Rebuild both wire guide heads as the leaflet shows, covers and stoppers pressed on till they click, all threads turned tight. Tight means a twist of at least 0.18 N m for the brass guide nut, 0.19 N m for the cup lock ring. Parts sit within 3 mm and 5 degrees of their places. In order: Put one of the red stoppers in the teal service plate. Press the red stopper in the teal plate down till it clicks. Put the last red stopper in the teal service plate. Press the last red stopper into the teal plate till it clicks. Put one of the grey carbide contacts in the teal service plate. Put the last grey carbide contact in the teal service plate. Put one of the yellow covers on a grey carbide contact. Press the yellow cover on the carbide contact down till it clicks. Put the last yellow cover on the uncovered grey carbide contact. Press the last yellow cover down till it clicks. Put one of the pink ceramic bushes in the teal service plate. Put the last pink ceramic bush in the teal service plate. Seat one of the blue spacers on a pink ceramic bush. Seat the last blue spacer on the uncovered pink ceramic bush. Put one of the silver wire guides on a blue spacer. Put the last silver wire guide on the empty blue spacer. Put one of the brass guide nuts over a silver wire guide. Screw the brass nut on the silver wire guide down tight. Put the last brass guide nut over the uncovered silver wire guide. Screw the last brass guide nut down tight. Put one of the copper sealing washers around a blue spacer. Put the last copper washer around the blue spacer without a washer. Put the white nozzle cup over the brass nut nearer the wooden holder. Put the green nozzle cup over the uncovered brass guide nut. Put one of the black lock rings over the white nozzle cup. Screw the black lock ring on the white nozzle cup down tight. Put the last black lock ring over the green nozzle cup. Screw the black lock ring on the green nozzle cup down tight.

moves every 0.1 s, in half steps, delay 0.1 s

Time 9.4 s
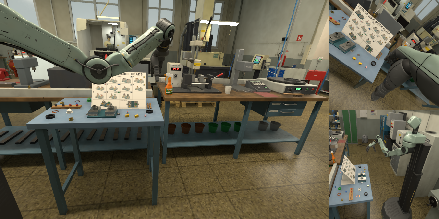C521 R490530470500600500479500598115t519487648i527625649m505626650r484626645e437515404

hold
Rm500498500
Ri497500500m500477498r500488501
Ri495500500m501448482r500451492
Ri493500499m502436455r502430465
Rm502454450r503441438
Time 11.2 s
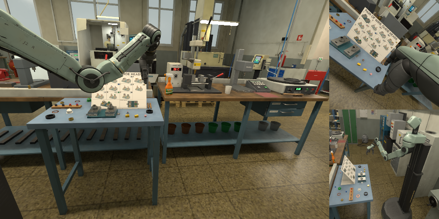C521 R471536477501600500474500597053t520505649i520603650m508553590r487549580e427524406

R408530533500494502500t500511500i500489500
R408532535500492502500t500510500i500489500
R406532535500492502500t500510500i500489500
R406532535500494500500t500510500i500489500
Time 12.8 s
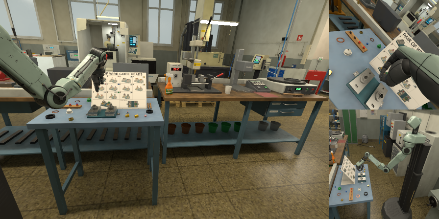C521 R387563507500600499455501589000t520543647i522569648m508552589r486548579e381547412

R406530533502494500500i499504501
R408530535502494500500
R408532535500494500500
R408528535502494502500
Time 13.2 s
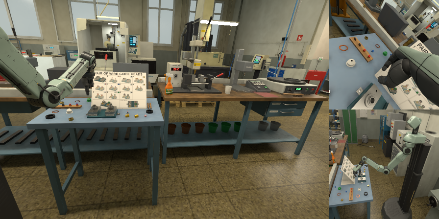C521 R367571515500600499450501587010t520535649i521577650m508552590r486548580e373547413

R406528535502492502500
R406530533502492500500
R408530533502494500500
R410530533502494502500
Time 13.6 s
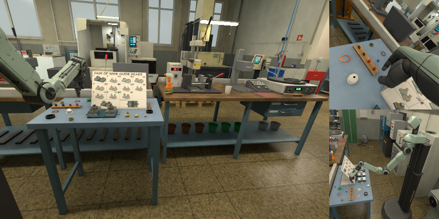C521 R346578522501600499445501584010t520535649i521577650m508552590r486548580e365545417

R421528530502494502500
R437526523502496500500
R461522516
R484518507502498502500
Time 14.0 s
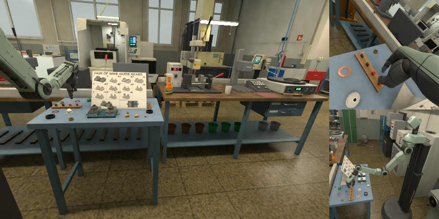C521 R330583527501600499442501582010t520535649i521577650m508552590r486548580e358542422

R496512502
hold
hold
hold
hold
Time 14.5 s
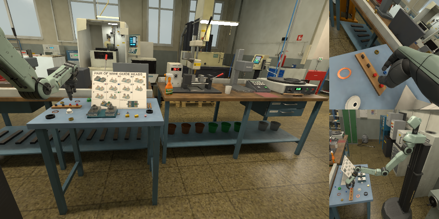C521 R328586528500600500442500581010t520535649i521577650m508552590r486548580e357542422

R500506500
R498514500
R496524500
R494530500
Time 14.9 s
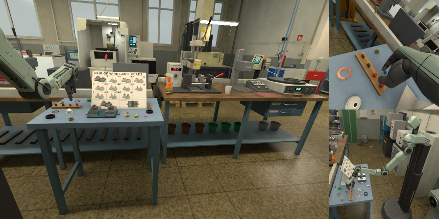C521 R328588528500600500442500581010t520535649i521577650m508552590r486548580e357542422

R494526500
R496516500
R500506500
hold
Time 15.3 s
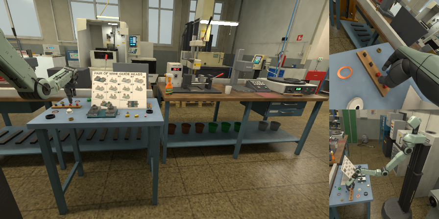C521 R327593529500600500442500581010t520535649i521577650m508552590r486548580e356542422

hold
R500500500
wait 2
R498512498
R496522496t500502500
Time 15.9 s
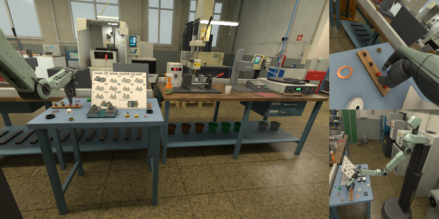C521 R327593529500600500442500581010t520535649i521577650m508552590r486548580e356542422

R494526494t500501500
R496522496t500505499i500496499m500500498r500500498
R498514496t500501500i500500501m500500499r501500500
Ri500501500r500500501
